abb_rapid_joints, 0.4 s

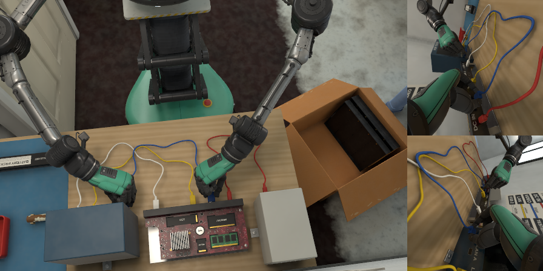R joints 85 46 -87 75 114 -36 -89, 669 -170 58, 58 2 -81, 3 100 5, 6, tips 13 31 124, 17 59 126, 7 45 63, -10 43 56, -22 42 51. L joints 96 33 -106 74 116 -24 -76, 670 59 56, 59 -3 -81, -2 100 -5, 6, tips 13 -30 125, 17 -58 125, 6 -45 63, -10 -43 56, -22 -42 51. Torso joints 226. Base. Camera 883 12 1004, -37 5 -93, 13 99 0
T_ROB_R: MoveAbsJ [85.2,45.9,-87.5,74.6,114.4,-35.8,-88.6], vmax, fine, tool0;
T_ROB_R: g_MoveTo 5.8;
T_ROB_R: Set_thumb [13.2,31.4,124.4];
T_ROB_R: Set_index [16.5,59.2,125.5];
T_ROB_R: Set_middle [6.7,45.1,62.5];
T_ROB_R: Set_ring [-9.8,43.0,56.0];
T_ROB_R: Set_little [-21.8,41.5,51.0];
T_ROB_L: MoveAbsJ [96.5,32.9,-105.5,74.2,115.9,-24.0,-76.1], vmax, fine, tool0;
T_ROB_L: g_MoveTo 6.5;
T_ROB_L: Set_thumb [13.2,-29.9,124.5];
T_ROB_L: Set_index [16.8,-57.7,125.3];
T_ROB_L: Set_middle [6.2,-45.1,62.8];
T_ROB_L: Set_ring [-10.1,-43.4,56.1];
T_ROB_L: Set_little [-21.7,-42.1,51.0];
Set_torso [226.3];
Set_base [0.0,0.0,0.0];

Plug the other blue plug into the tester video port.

T_ROB_R: MoveAbsJ [84.8,44.2,-86.7,71.5,115.3,-36.6,-90.5], vmax, fine, tool0;
T_ROB_R: g_MoveTo 0.0;
T_ROB_R: Set_thumb [17.0,68.0,107.5];
T_ROB_R: Set_index [22.6,24.4,106.5];
T_ROB_R: Set_middle [6.6,45.2,62.7];
T_ROB_R: Set_ring [-10.0,43.8,55.1];
T_ROB_R: Set_little [-21.4,41.5,51.3];
T_ROB_L: MoveAbsJ [94.9,31.6,-103.6,70.9,117.1,-25.3,-78.8], vmax, fine, tool0;
T_ROB_L: g_MoveTo 0.0;
T_ROB_L: Set_thumb [16.8,-65.8,108.9];
T_ROB_L: Set_index [22.7,-23.6,105.7];
T_ROB_L: Set_middle [6.1,-45.2,62.4];
T_ROB_L: Set_ring [-10.5,-43.1,55.6];
T_ROB_L: Set_little [-21.8,-42.7,50.3];
Set_base [-0.1,0.0,0.0];
